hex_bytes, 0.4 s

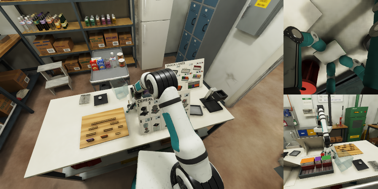R -32 838 564, 0 100 0, -13 0 99, 35, tips 0 -27 132, 100 -32 140, 14 20 132, -14 20 132, -101 -33 139. Base. Camera 854, 0 76 65, 100 0 0

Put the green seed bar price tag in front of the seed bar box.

7FD8037B7800800800DF88008008007CF80C81D80080080080080080085281982D800800800
